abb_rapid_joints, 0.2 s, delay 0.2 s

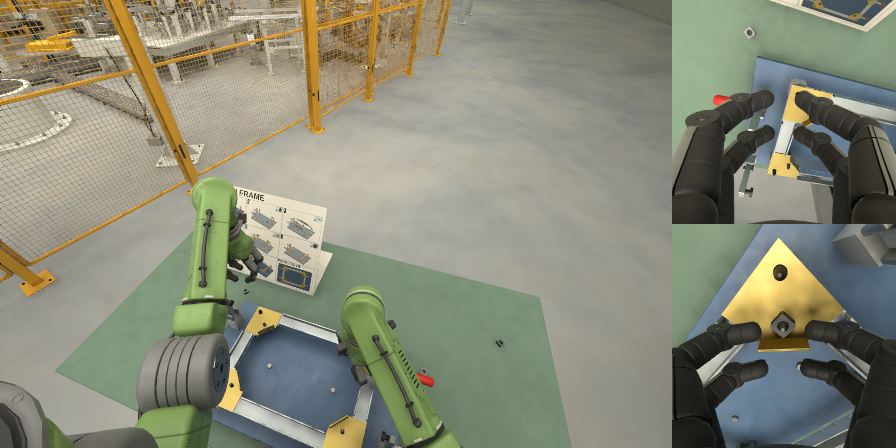R joints -30 -30 59 78 52 -138 -126, 370 -30 943, 0 0 -100, -88 -48 0, 33, tips 18 -25 131, 18 24 131, -18 22 130, -18 -22 130. L joints 10 -7 87 32 59 -146 136, 522 275 1076, -1 0 -100, -5 -100 0, 17, tips 18 17 146, 18 -17 146, -18 -16 146, -18 17 146. Torso joints 823. Base. Camera 114 6 1673, 71 4 -70, 6 -100 0
T_ROB_R: MoveAbsJ [-30.2,-29.8,59.3,78.5,52.2,-137.6,-126.2], vmax, fine, tool0;
T_ROB_R: g_MoveTo 33.1;
T_ROB_R: Set_thumb [18.3,-24.9,131.3];
T_ROB_R: Set_index [18.4,24.3,131.3];
T_ROB_R: Set_middle [-18.4,21.8,130.1];
T_ROB_R: Set_ring [-18.4,-22.2,130.2];
T_ROB_L: MoveAbsJ [9.9,-6.9,86.8,31.9,58.9,-146.5,136.3], vmax, fine, tool0;
T_ROB_L: g_MoveTo 17.3;
T_ROB_L: Set_thumb [18.4,16.5,146.3];
T_ROB_L: Set_index [18.4,-16.7,146.4];
T_ROB_L: Set_middle [-18.4,-16.3,146.2];
T_ROB_L: Set_ring [-18.4,17.4,146.0];
Set_torso [823.1];
Set_base [0.0,0.0,0.0];

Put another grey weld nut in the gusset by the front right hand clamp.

T_ROB_R: MoveAbsJ [-18.7,-25.6,69.8,67.5,57.9,-145.1,-109.8], vmax, fine, tool0;
T_ROB_R: g_MoveTo 29.2;
T_ROB_R: Set_thumb [18.3,-22.5,130.2];
T_ROB_R: Set_index [18.4,22.9,130.6];
T_ROB_R: Set_middle [-18.4,22.0,130.3];
T_ROB_L: MoveAbsJ [9.9,-6.9,86.8,31.8,58.9,-146.5,136.3], vmax, fine, tool0;
T_ROB_L: Set_thumb [18.4,17.0,146.6];
T_ROB_L: Set_index [18.4,-17.5,146.6];
T_ROB_L: Set_middle [-18.4,-17.0,145.9];
T_ROB_L: Set_ring [-18.4,17.6,145.8];
